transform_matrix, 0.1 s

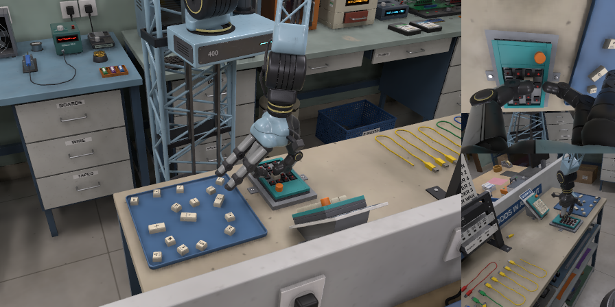R 606 -137 41, -1 -8 -100, -14 -99 8, 14, tips 0 -19 156, 30 124 157, 0 18 160, -30 125 157. Camera 1317 -691 686, -71 44 -55, 52 86 1
matrix: 0.991 -0.136 -0.007 0.606 -0.136 -0.988 -0.076 -0.137 0.004 0.076 -0.997 0.041; gripper: 0.014; thumb: 0.000 -0.019 0.156; index: 0.030 0.124 0.157; middle: 0.000 0.018 0.160; ring: -0.030 0.125 0.157

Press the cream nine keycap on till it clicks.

matrix: 0.991 -0.135 -0.010 0.605 -0.136 -0.987 -0.083 -0.138 0.002 0.083 -0.997 0.039; gripper: 0.016; thumb: 0.000 -0.021 0.159; index: 0.030 0.124 0.158; middle: 0.000 0.017 0.160
